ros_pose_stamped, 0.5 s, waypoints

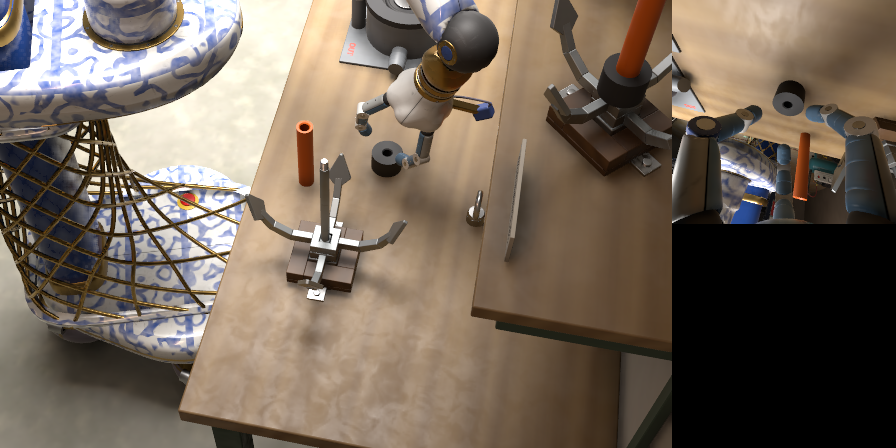R 425 -306 76, -28 26 -92, -65 -76 -1, 57, tips 0 -37 147, 32 18 146, -32 18 147. Base. Camera 223 -1198 1127, 8 58 -81, 99 -13 0
pose: {position: {x: 0.4252, y: -0.3059, z: 0.0758}, orientation: {x: -0.920, y: 0.340, z: 0.179, w: 0.074}}
gripper: {position: 0.0571}
thumb: {thumb_x: 0.0000, thumb_y: -0.0366, thumb_z: 0.1465}
index: {index_x: 0.0318, index_y: 0.0183, index_z: 0.1464}
middle: {middle_x: -0.0316, middle_y: 0.0181, middle_z: 0.1466}
base: {forward: 0.0000, left: 0.0000, turn_left: 0.000}

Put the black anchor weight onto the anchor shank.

pose: {position: {x: 0.4246, y: -0.3046, z: 0.0601}, orientation: {x: -0.922, y: 0.335, z: 0.179, w: 0.079}}
index: {index_x: 0.0315, index_y: 0.0187, index_z: 0.1464}
middle: {middle_x: -0.0313, middle_y: 0.0186, middle_z: 0.1466}
base: {forward: 0.0001, left: 0.0002, turn_left: 0.000}
